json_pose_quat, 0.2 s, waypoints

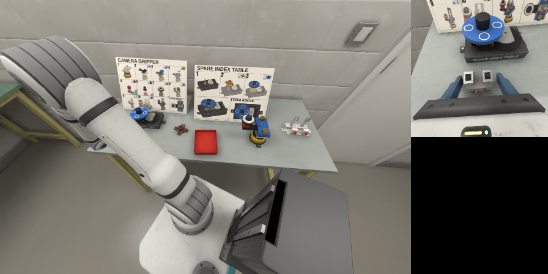R 554 -168 30, 27 -67 -69, -93 -38 0, 78. Base. Head -62 52. Camera -41 83 632, 29 -54 -79, -88 -47 0
{"arm": {"position": [0.554, -0.168, 0.030], "rotation": [0.220, 0.763, -0.512, 0.326], "gripper": 0.078}, "base": [0.000, 0.000, 0.000], "head": [-1.084, 0.906]}

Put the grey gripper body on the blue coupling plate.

{}
